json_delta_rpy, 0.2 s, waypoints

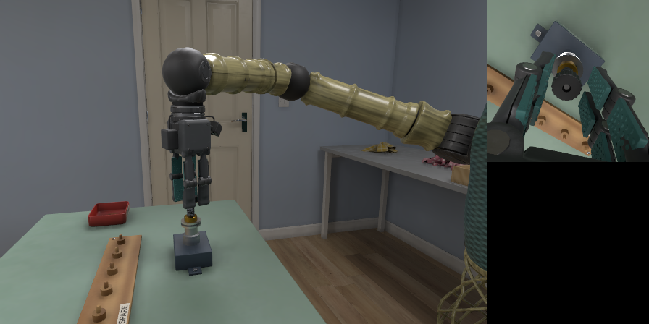R 865 -132 134, 0 -1 -100, -32 95 -1, 38. Camera 931 462 313, -28 -94 -19, -96 28 0

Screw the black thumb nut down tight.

{"arm": {"position": {"x": -0.4, "y": 0.8, "z": -0.3}, "rotation": {"roll": 0.2, "pitch": 0.0, "yaw": -0.3}}}
